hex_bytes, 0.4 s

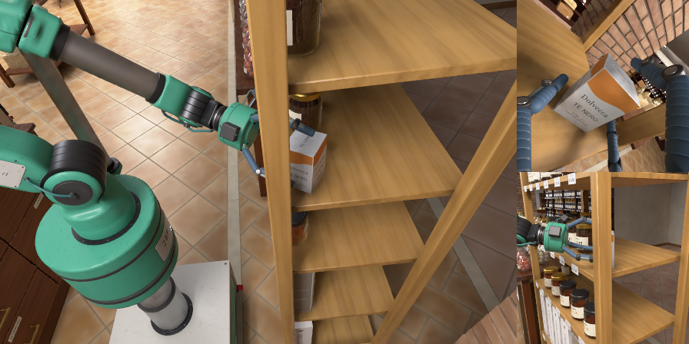R 61 483 497, 86 16 -49, 14 -99 -8, 121. Camera 556, -7 72 69, 100 9 0

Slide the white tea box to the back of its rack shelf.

80580C81B8008008005A0
